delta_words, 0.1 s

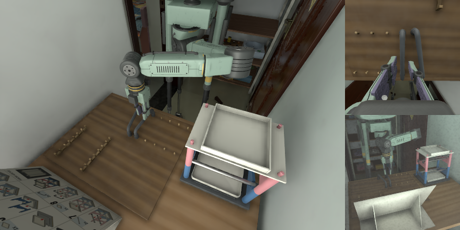R -139 536 487, 0 100 0, -90 0 44, 28. Base. Camera 643, 0 75 66, 100 0 0

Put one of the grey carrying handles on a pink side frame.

R down 2 B500500500
